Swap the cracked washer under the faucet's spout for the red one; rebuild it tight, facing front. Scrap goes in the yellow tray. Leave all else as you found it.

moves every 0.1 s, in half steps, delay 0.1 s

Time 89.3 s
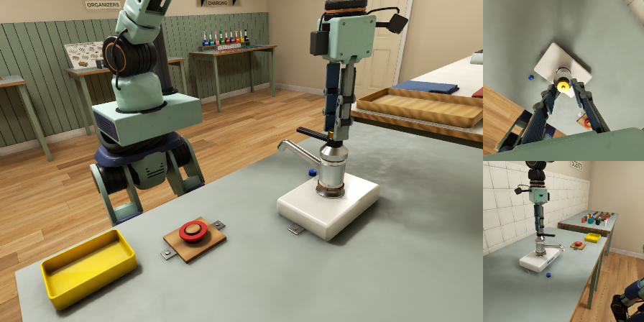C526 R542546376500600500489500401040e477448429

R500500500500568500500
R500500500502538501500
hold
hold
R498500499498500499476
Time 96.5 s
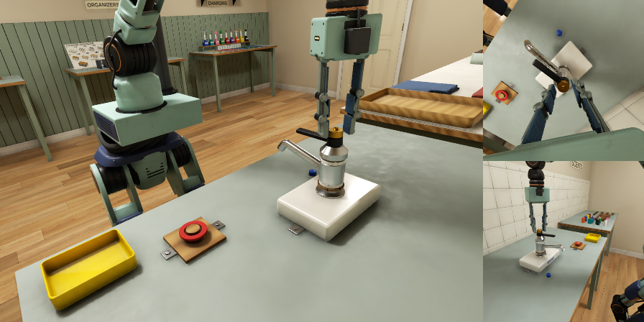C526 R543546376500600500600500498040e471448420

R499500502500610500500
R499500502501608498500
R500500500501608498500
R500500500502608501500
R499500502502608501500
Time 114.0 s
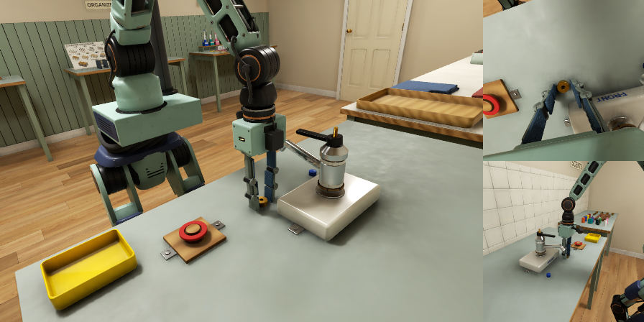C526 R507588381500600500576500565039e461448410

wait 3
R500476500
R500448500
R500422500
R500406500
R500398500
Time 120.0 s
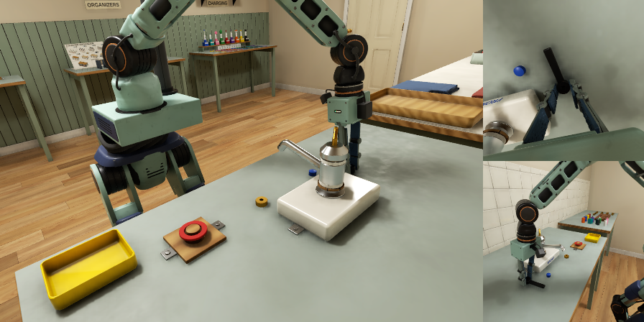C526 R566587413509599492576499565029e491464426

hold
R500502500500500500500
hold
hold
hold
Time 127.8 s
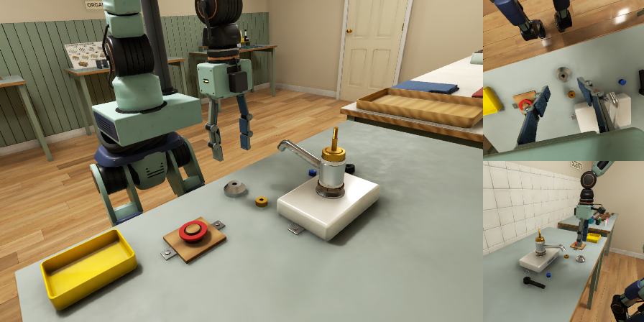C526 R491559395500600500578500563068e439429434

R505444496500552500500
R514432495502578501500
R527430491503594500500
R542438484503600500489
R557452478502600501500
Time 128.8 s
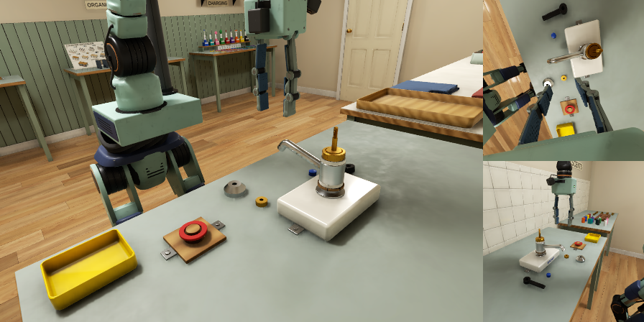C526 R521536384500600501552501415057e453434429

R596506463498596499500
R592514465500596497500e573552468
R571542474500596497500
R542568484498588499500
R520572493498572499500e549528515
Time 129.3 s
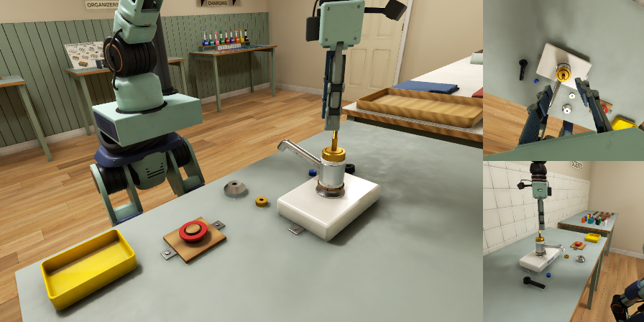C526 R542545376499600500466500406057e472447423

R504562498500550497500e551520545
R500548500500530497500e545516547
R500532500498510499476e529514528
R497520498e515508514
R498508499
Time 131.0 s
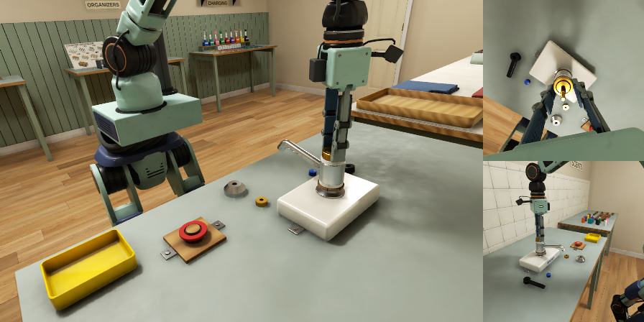C526 R542557376500600500524501403042e479451425

R503500500498396499500
R503500500498396499500
R503500500498398499500
R503500500498396499500
R503500500498398499500
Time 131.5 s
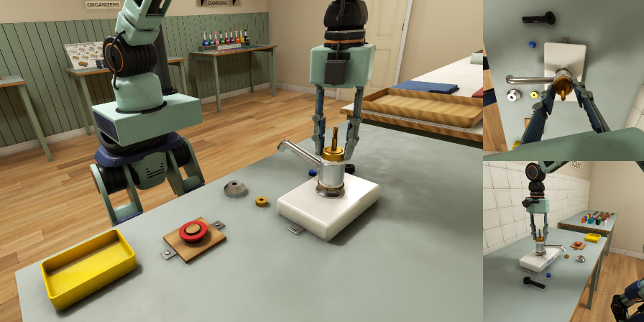C526 R543557376499600500595501468042e475451419

R503500500498398499500
R503500500500396500500e481502473
R501500498500396500500
R501500498500398500500
R500500500500398500500
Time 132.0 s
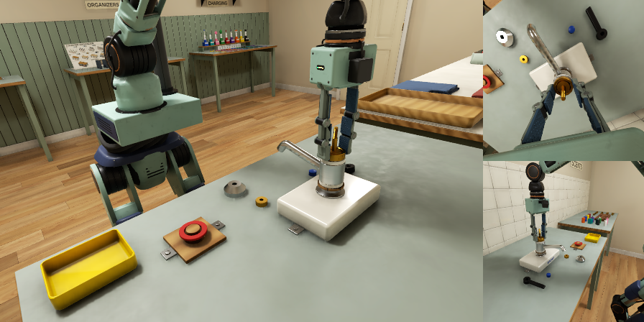C526 R543557376500600500579500561042e471452413

R500500500500396500500
R500500500500398500500
R500500500500396500500
R498500499500398500500
R498500499500398500500
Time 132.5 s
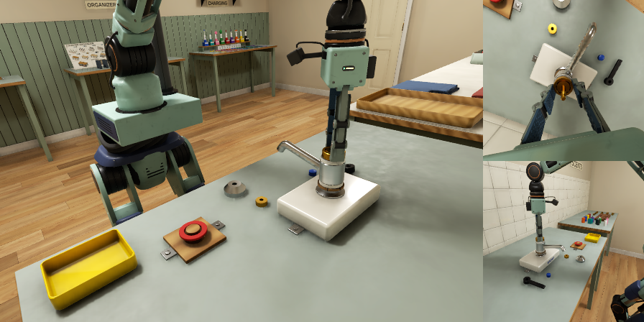C526 R543556376500600500492500600042e467454407

R498500499500396500500
R498500499499396502500
R498500499498398499500
R498500499498398499500e484514472
R498500499498396499500
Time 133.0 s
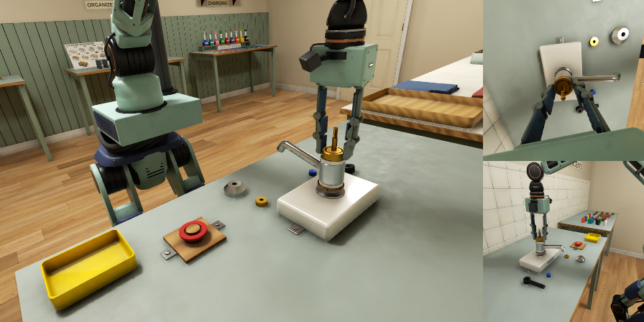C526 R543556376500600500412500548042e464457400

R498500499500398500500
R498500499500396500500
R498500499500396500500
R500500500500398500500
R500500500500400500500
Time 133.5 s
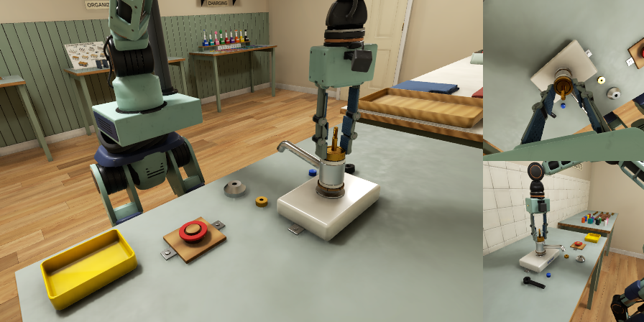C526 R543556376500600500412500453042e460461394

R500500500500414500500
R500500500500434500515
R500502500500464500500
R500502500
hold
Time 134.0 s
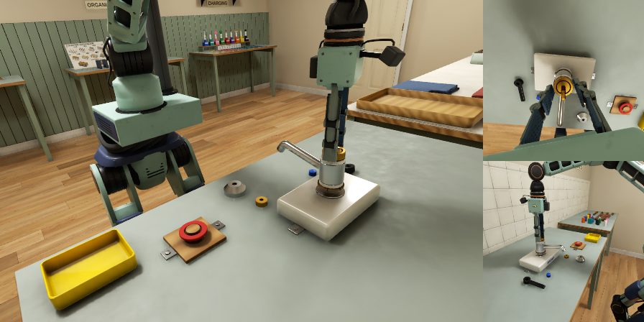C526 R543556376500600500453500412057e459463391

hold
hold
R502500501500526500500
R502500501500556500500e504492508
R500500500500582500500
R500500500500598500500
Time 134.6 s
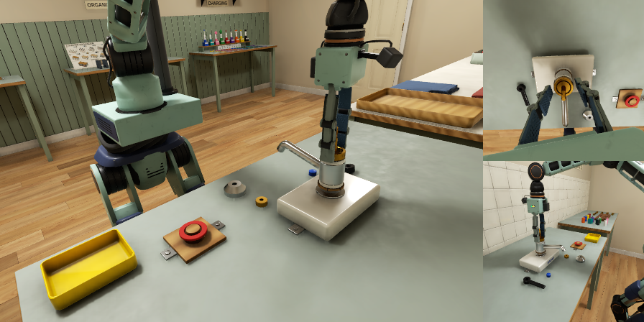C526 R543556376500600500430500429057e460462393

R500500500500608500500
R502498501500610500500
R500498500500610500500
R500500500500610500500
R500500500500608500500
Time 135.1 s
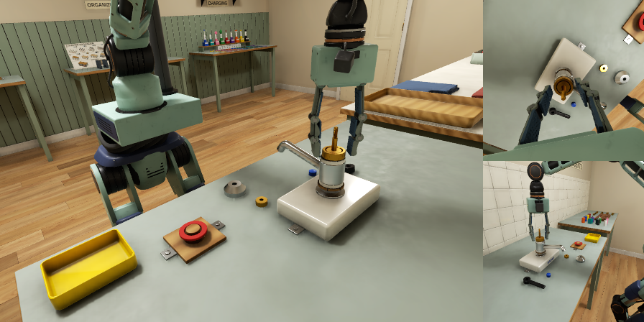C526 R543556376500600500403500523057e464457400

R501500498500610500500e510490520
R501500498500610500500
R500500500500608500500
R500500500500608500500
R500500500500608500500
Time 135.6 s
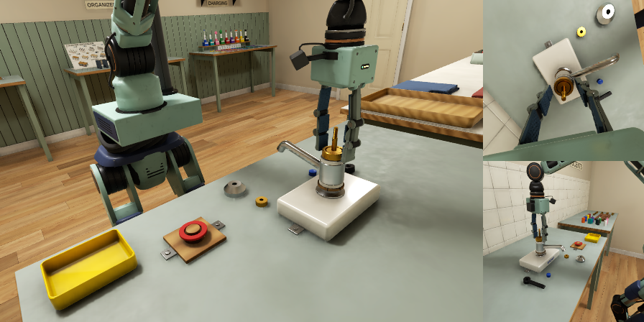C526 R543556376500600500472500596057e467454407

R500500500500608500500
R500500500500610500500
R500498500501610498500
R501500498501608498500
R500500500500608500500
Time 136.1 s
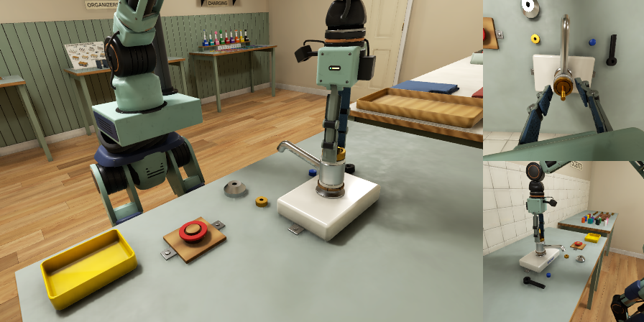C526 R543556376500600500568499573057e471452414

R500500500500608500500
R499500502500608500500
R499500502500608500500
R500500503500610500500e511498519
R500500500501608498500
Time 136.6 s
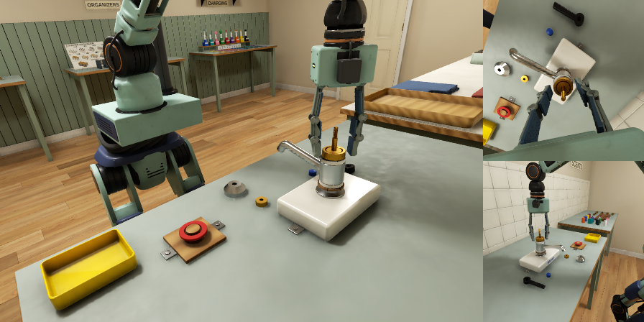C526 R543556376500600500598500478057e475451420

R500500500501610498500
R500500500500610500500
R500500503502608501500
R499500502501610498500
R500500500500608500500
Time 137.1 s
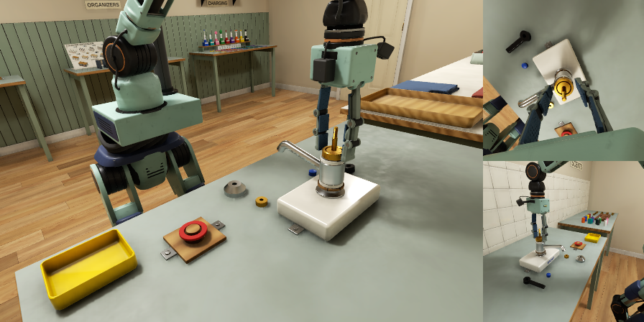C526 R543556376500600500529500404057e479451426

R500500500500606500500
R500500500500590500500
R497500500500568500500
R500500500500538500500
hold
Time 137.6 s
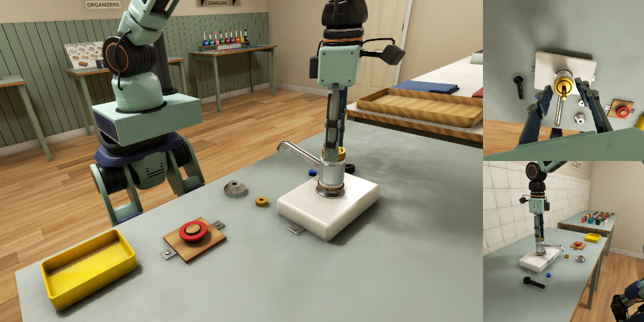C526 R542556376500600500450500413057e482452431

hold
R500500500500498500476
hold
hold
hold
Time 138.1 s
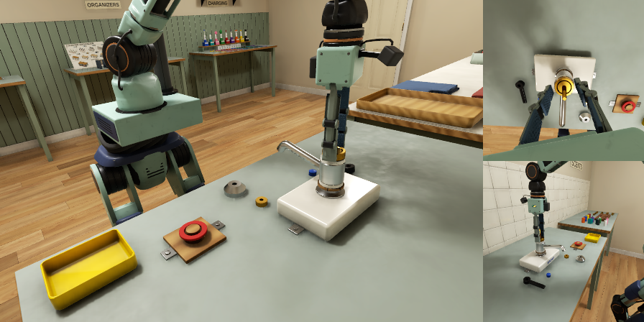C526 R542556376500600500448500414043e482452431

hold
hold
hold
hold
R500500503500474500500
R500500503500444500500
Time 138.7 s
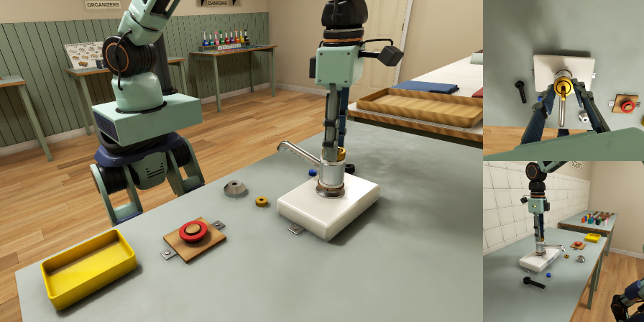C526 R542556376500600500455500411042e482452430

R500500503500418500500
R500500503500398500500
R502500501499390502500
R502500501499388502500
R502500501500388500500
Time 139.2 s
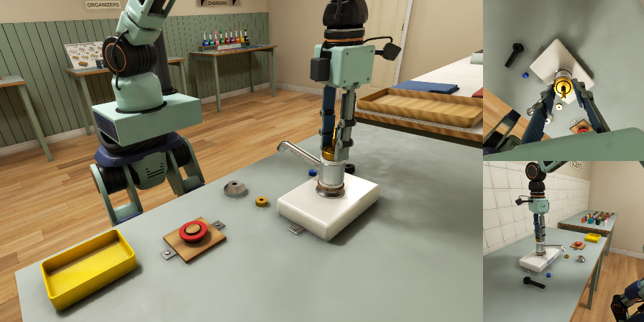C526 R543556376499600500544500410042e479451425

R502500501501390498500
R502500501501388498500
R502500501500390500500e480500470
R503500500500392500500
R503500500500390500500
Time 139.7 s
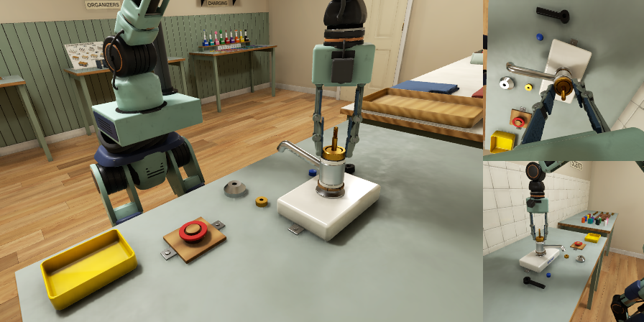C526 R543556376500600500600500494042e474451418

R503500500500392500500
R503500500500392500500
R503500500500390500500
R503500500500390500500
R503500500500390500500
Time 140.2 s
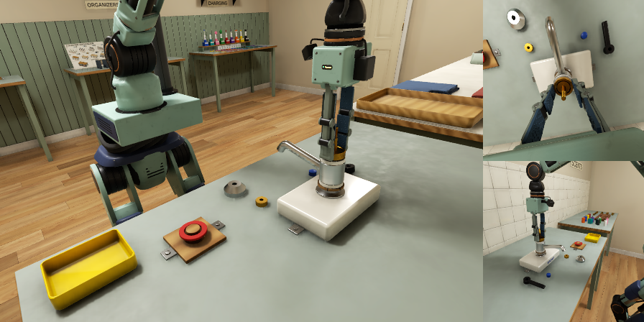C526 R543556376500600500555500583042e470452412

R502500501498392499500
R502500501498392499500
R502500501499392502500
R502500501497390500500
R500500500498392499500e481510473
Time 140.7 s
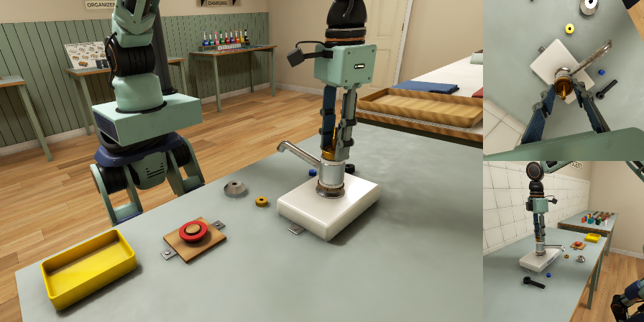C526 R543556376499600500456500590042e467454406

R500500500500392500500
R500500500500390500500
R500500500501392498500
R499500502500392500500
R499500502500390500500
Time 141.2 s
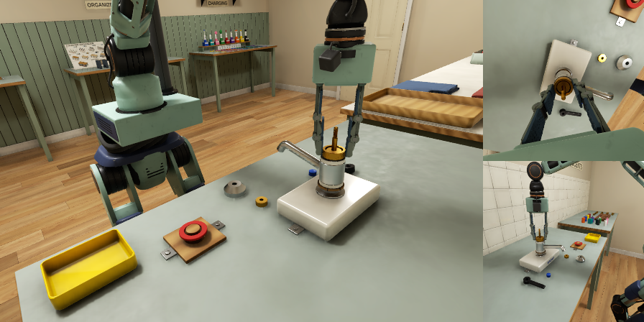C526 R543556376500600500400500508042e463458399

R499500502500390500500
R499500502500390500500
R499500502500392500500
R499500502500410500500e491522475
R500500503500432500515
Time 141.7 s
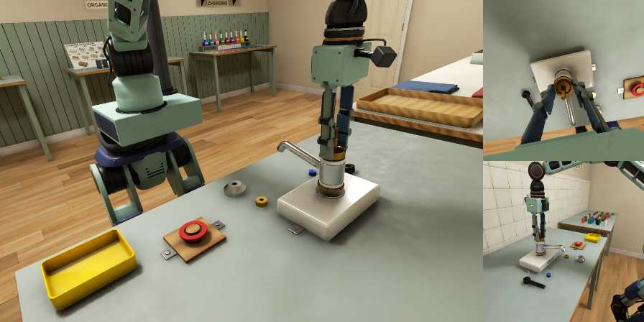C526 R543556376500600500438500421042e459462392

R500500503500460500500
R500500500
hold
hold
hold
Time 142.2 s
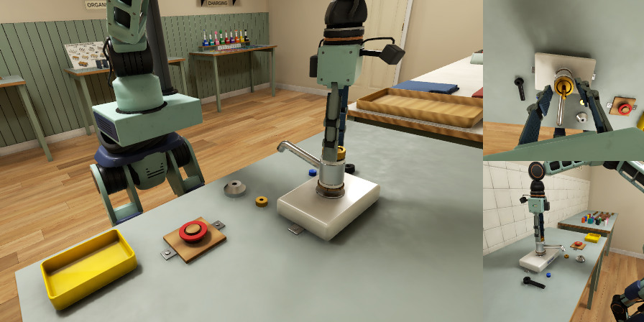C526 R543555376500600500453500412057e458463391

hold
R500500500500526500500
R500500500500556500500
R500500500500582500500
R501500498500600500500
R501498498500608500500
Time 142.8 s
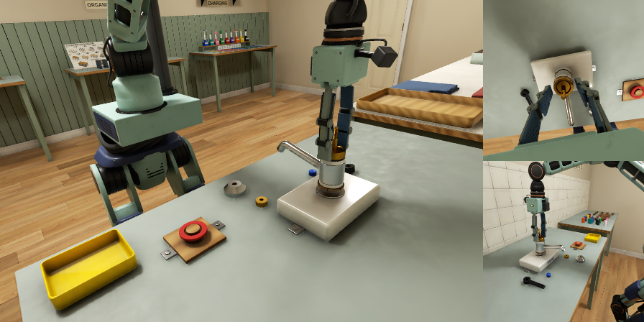C526 R543556376500600500417500444057e460460395

R500500500500608500500
R500500500500608500500
R501500498501610498500
R501500498501610498500e509488517
R500500500500608500500
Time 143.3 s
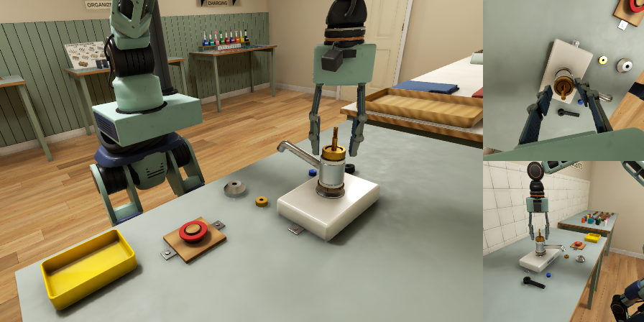C526 R543556376500600500410500543057e464456401

R500500500500608500500
R500500500500610500500
R500500500500608500500
R500498500501608498500
R500500500501610498500
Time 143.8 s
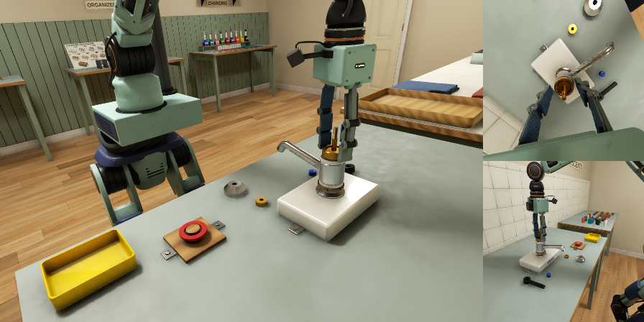C526 R543556376500600500492500600057e468453408

R500500500502610501500
R503500500502608501500
R501500498500608500500
R500500500500608500500
R499500502500608500500
